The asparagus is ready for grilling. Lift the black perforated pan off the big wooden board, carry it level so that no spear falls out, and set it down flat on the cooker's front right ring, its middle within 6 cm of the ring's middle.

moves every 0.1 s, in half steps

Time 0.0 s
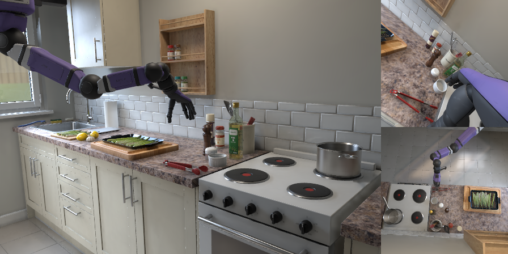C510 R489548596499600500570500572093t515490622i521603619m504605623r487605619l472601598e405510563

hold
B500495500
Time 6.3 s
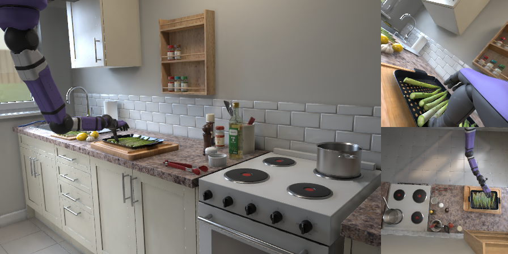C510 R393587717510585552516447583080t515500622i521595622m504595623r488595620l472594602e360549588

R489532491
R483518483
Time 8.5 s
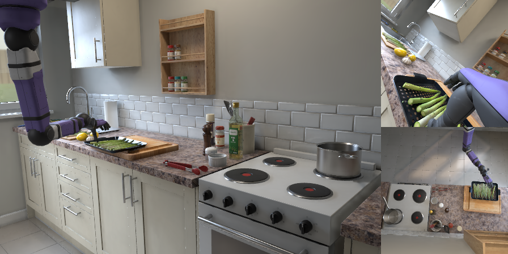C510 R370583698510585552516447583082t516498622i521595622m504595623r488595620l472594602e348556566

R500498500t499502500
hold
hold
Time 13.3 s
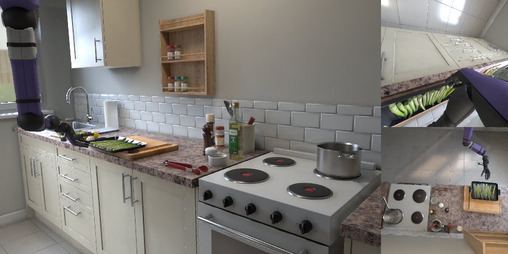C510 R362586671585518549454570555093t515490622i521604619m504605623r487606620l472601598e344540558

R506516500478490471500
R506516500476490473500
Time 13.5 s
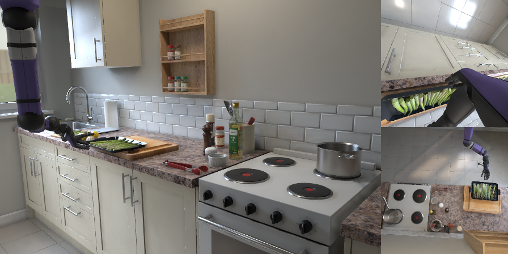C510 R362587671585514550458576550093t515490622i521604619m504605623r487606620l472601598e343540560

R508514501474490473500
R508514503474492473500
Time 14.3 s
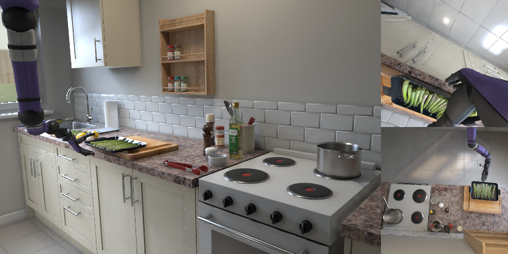C510 R366592673581502559491599510093t515490622i521604619m504605623r487606620l472601598e337537574

R505504506478496484500
R504502505487498491500
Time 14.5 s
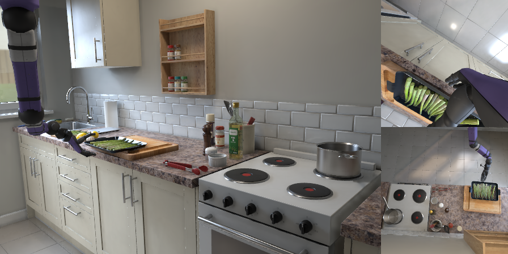C510 R366592673580502560496600503093t515490622i521604619m504605623r487606620l472601598e335536577

hold
R501500502499500498500
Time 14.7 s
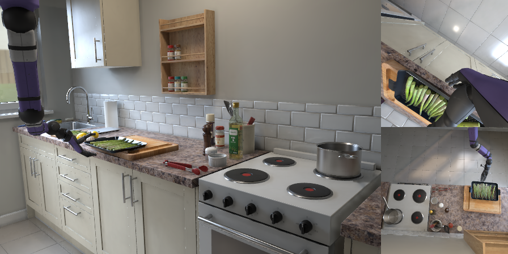C510 R367592674579502561499600499093t515490622i521604619m504605623r487606620l472601598e334536579

hold
hold
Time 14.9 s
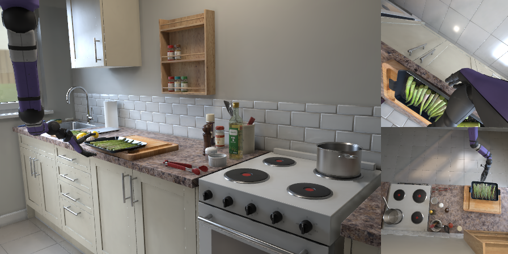C510 R367592674580501561499600499093t515490622i521604619m504605623r487606620l472601598e334535579

R504500505
R511500509
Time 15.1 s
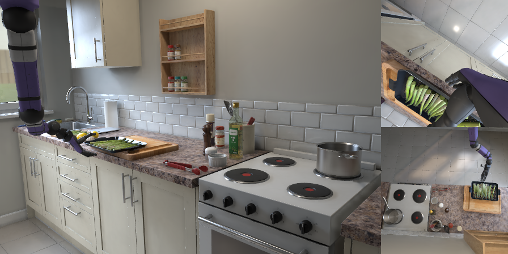C510 R367592674580501561499600499093t515490622i521604619m504605623r487606620l472601598e334535579

R520502517
R528502523
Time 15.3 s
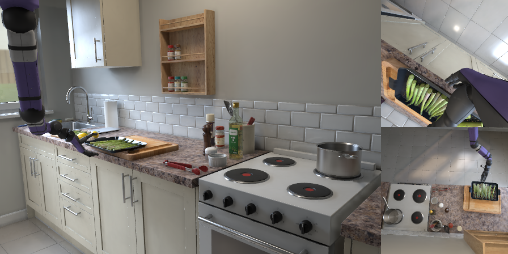C510 R370593676580501560499600499093t515490622i521604619m504605623r487606620l472601598e335535580

R533502529
R533502529
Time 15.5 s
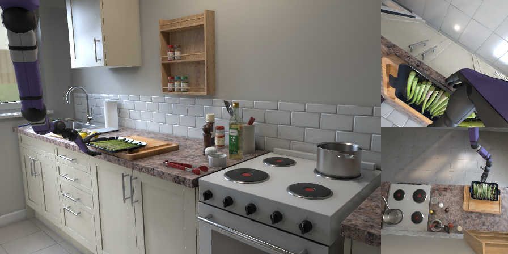C510 R373593679580501560499600499093t515490622i521604619m504605623r487606620l472601598e335534583

R532502528
R527502525
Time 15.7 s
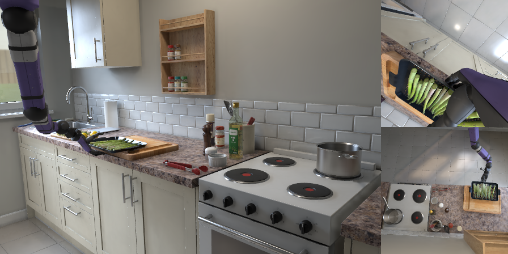C510 R377593682580501560499600499093t515490622i521604619m504605623r487606620l472601598e336534585

R519502518
R511502509
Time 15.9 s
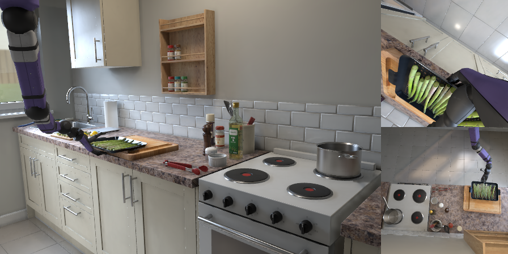C510 R378593684580502560499600499093t515490622i521604619m504605623r487606620l472601598e337533587

R504500505
hold
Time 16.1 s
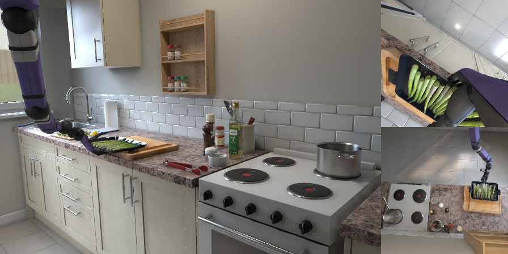C510 R379593684580502561499600499093t515490622i521604619m504605623r487606620l472601598e337533587

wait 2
Rt500506500i500496501m500495500r500495500l500497502
hold
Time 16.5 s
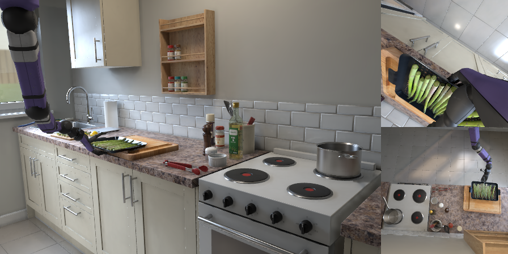C510 R378593684580502561499600499093t515491622i521603619m504604623r488604620l472601599e337533588

R500502500t500505500i500497501m500495500l500497502
R500502500502500499500t500505500m500495500r500497499l500496502
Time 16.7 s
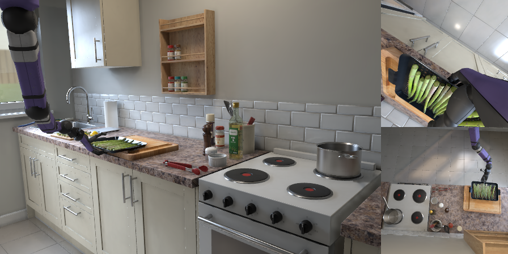C510 R378593684580502561499600499090t515495622i521600620m504601623r488601620l472599600e337533588

Rt500505500m500495500r500496500
Rt499505500i500498501m500495500r500495500l500497502
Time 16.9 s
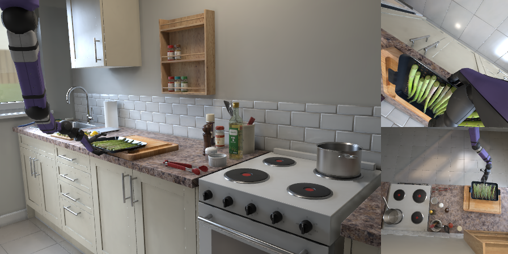C510 R378593684580501561500600499085t516499622i521600620m504597623r488598619l472596601e337533588

Rt499505500i500497501m500495500r500495500l501498501
R500502500t500504500i500496501m500495500r500495500l500501499
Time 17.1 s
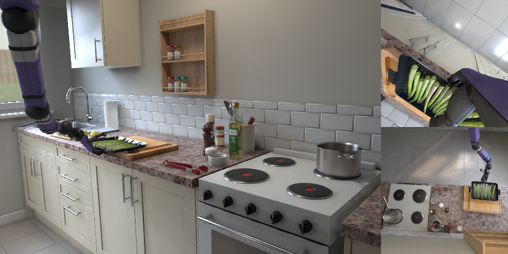C510 R378593684580501561500600499079t515502622i521598621m504594623r488595620l472595602e337533588

R500502500502500499500t500504500i500496501m500495500r500495500
Rt500503500i500496501m500495500r500495500
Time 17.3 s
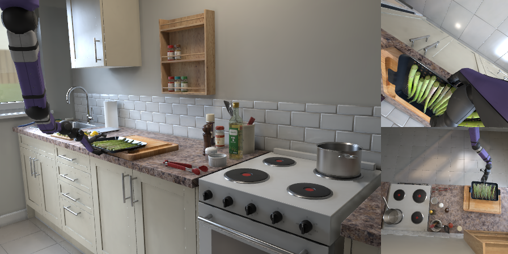C510 R379594684580500561500600500074t515504622i521595621m504591623r488592619l472596601e337533588

Rt500503500m500495500r500495500l500504498
R500502500i500497501m500495500r500495500l500504498
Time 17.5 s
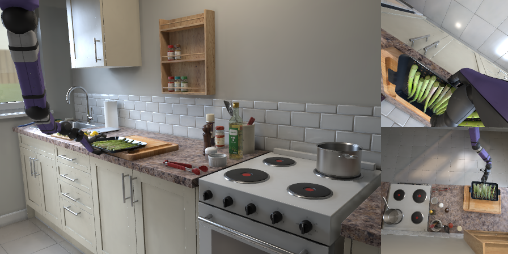C510 R378594684580500561500600500070t515506622i521594622m504587623r488589619l472597601e337533588

Rt500502500i500501500m500495500r500495500l500504498
Rt500502500m500495500r500495500
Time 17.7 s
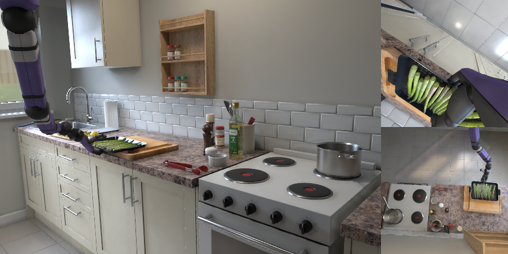C510 R378594684580500561500600500067t515507622i521593622m504585623r488586619l472600599e337533588

Rt500502500m500499500r500495500
R500500500502500499500t500502500m500501500r499500500
